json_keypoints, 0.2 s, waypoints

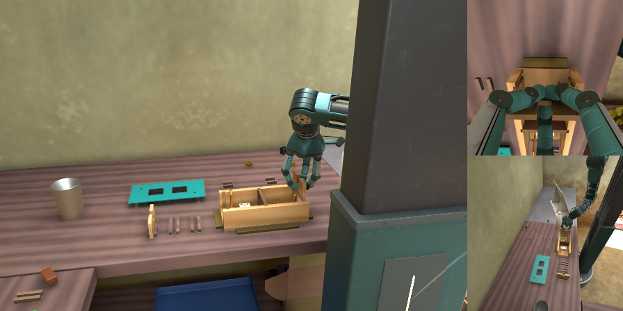R 195 84 85, 2 5 -100, -87 49 1, 4, tips 0 -8 152, 6 4 152, -14 8 152. Base. Camera -621 358 534, 91 -11 -39, -13 -99 -3
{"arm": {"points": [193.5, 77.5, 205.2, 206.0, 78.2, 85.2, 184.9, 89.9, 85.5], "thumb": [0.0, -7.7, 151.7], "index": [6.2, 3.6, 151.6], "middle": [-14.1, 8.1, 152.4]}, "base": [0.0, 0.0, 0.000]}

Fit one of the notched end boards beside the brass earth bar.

{"arm": {"points": [193.4, 77.5, 200.1, 204.2, 79.1, 80.2, 186.7, 88.8, 80.4], "thumb": [0.0, -0.3, 147.7], "index": [-4.0, -2.0, 145.2], "middle": [-1.6, 1.0, 145.8]}, "base": [0.1, 0.0, 0.000]}
